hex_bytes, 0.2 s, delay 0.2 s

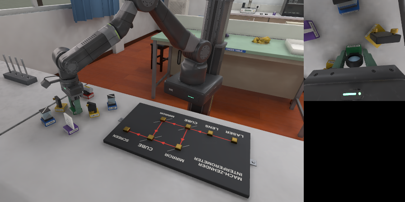R -321 468 675, 0 100 0, -68 0 74, 48. Camera 486, 1 53 85, 100 -3 0

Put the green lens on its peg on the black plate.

8027F8742800800800B0C
